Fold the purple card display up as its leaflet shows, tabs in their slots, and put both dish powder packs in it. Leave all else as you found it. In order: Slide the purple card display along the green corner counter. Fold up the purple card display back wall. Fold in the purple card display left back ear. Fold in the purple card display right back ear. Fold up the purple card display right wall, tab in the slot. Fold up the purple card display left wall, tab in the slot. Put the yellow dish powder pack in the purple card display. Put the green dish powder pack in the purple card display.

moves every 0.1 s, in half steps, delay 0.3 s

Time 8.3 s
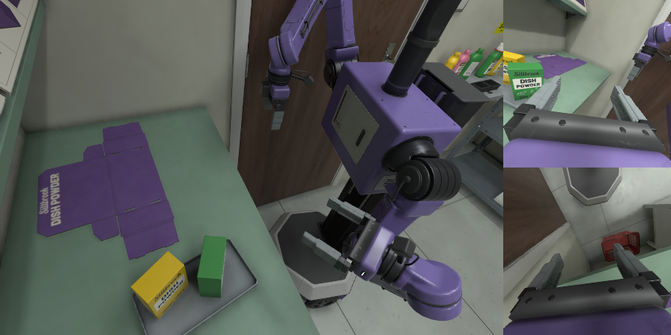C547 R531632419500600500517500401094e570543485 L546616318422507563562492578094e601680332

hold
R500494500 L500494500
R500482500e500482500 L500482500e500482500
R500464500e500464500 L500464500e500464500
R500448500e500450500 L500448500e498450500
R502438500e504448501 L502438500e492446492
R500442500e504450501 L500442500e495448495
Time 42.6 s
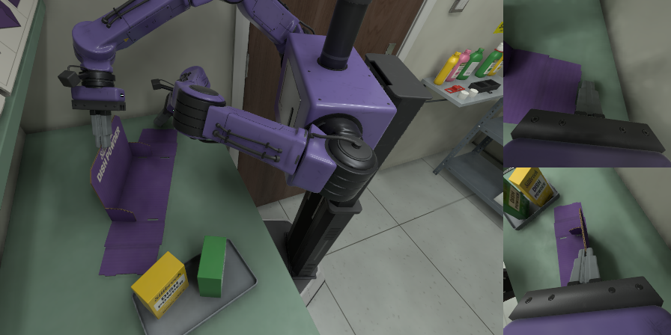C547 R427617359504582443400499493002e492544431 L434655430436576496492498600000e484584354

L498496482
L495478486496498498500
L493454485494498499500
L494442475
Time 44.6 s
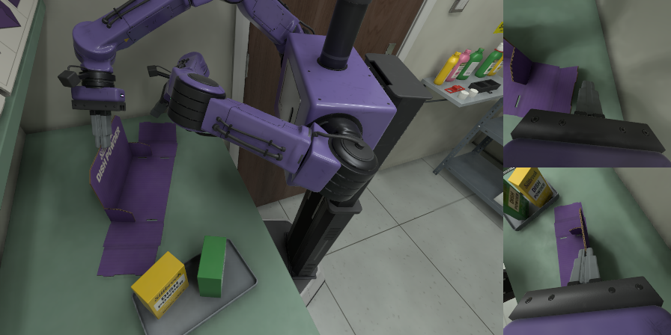C547 R427617359503582443400499493002e492544431 L434645428436577494492501600000e483576351

L498520496
hold
hold
L500498482486500499500e500504500
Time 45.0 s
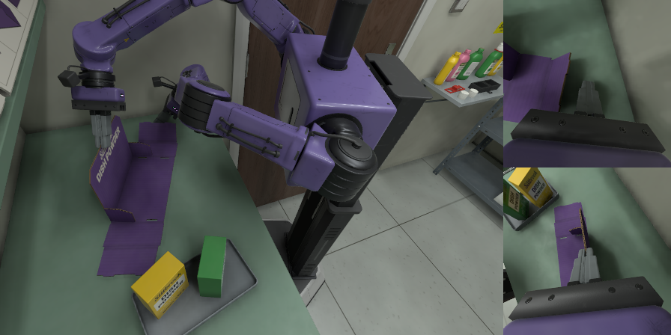C547 R427617359503582443400499493002e492544431 L434655429437576487492510599000e486584359

L501496462470500497500e501508506
L501494446458500496500e502510502
L501492440456500496500e500510500
L501492438464500497500e495502492
L503492442474500500513e490496477
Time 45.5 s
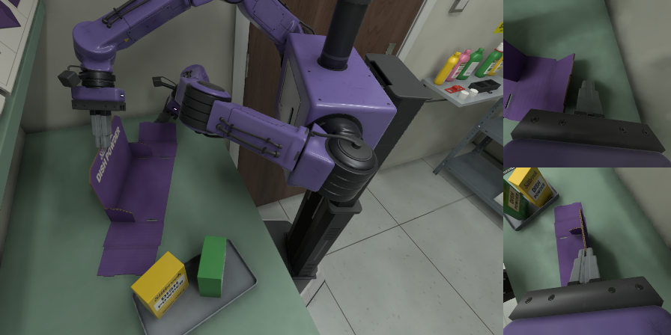C547 R427617359503582443400499493002e492544431 L435655426437575481492518598000e486584360

L500482460e492482481
L500470480494498499524e497474488
L499464484e497472488
L498460480498498498520
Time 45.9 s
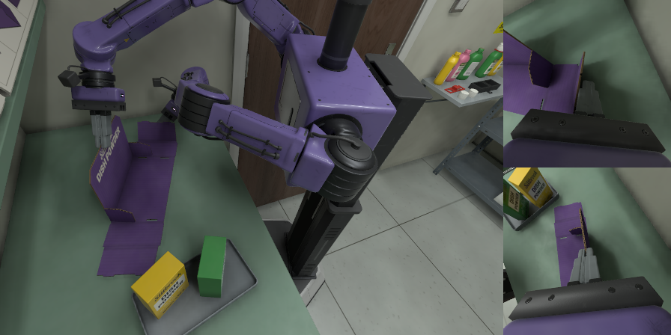C547 R427617359503582443400499493002e493544431 L436653416438570465493540592006e485585358

L498462474
L499468468496500500517
L499478462492498499500
L500488456490498499500
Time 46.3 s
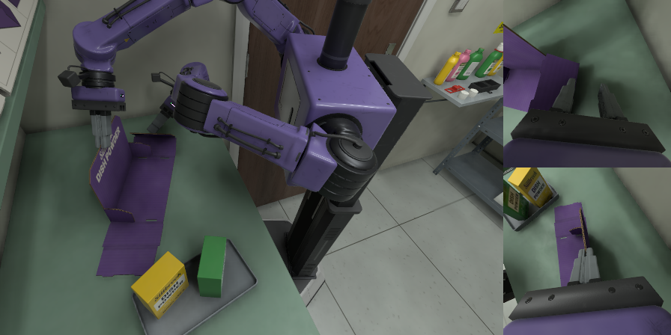C547 R427617359503582442400499494002e492544431 L436647413438569463493542590049e484580355

L500496450486498499500
L501502448482500498490
L499506448
L497510447494500497486
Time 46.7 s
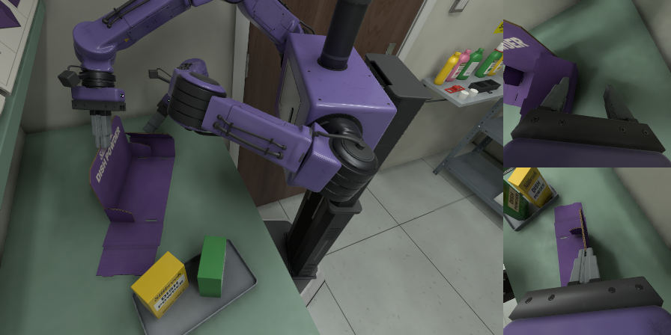C547 R427617359503582442400499494002e492544431 L436642406438568460493546589066e484575351

L495508441512500499500
L495510439528500500496
L488512451540498502500
L478516474546500502494
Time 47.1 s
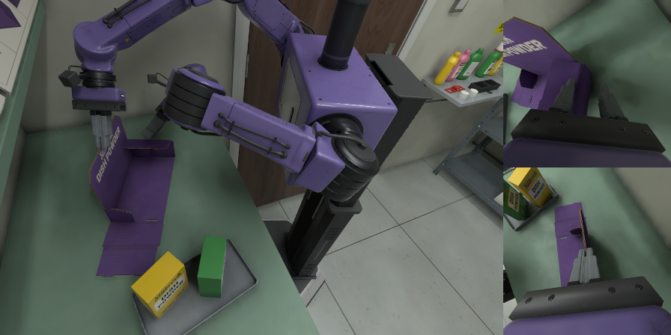C547 R427617359503582442400499494002e492544431 L437641397438565455493553585045e483572346

L468522493548500502500
L464530497548498502494
L468538501546498500496
L476544500541498496497
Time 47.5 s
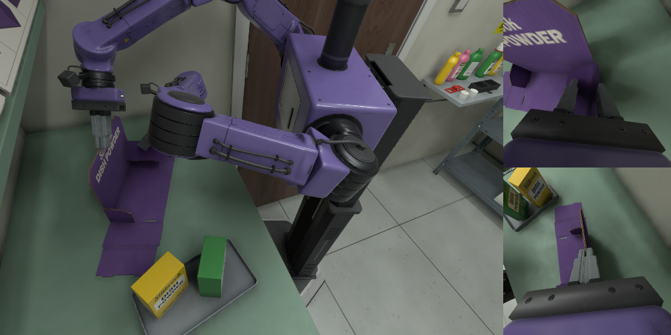C547 R427617359503582442400499494002e492544431 L436642389438572469493535594035e480573329

L486540503533500495500
L494534503525500494490
L497522508516500497490
L495518506510498497492
